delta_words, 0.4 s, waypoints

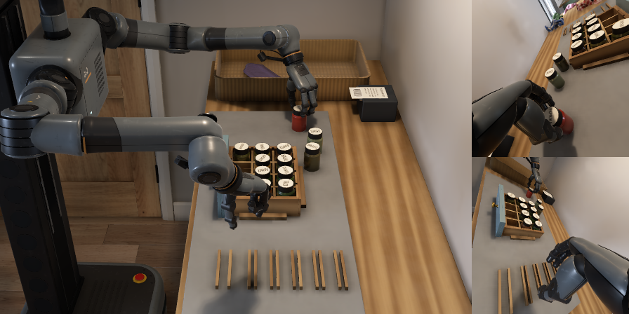R 3 852 1078, 1 100 -1, 72 0 69, 48, tips 17 14 124, 26 79 124, 6 79 125, -13 40 67. L 177 950 1725, -1 100 0, -55 0 84, 43, tips 17 -17 124, 26 -76 125, 6 -76 125, -13 -40 66. Camera 1034, -1 55 84, 100 2 0

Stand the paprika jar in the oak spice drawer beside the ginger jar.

R right 0t500500500i500500500m500500500r500500499 L up 1 away 1 ccw 1 tipright 1 close 22t500491499i500507500m500507500r500500500
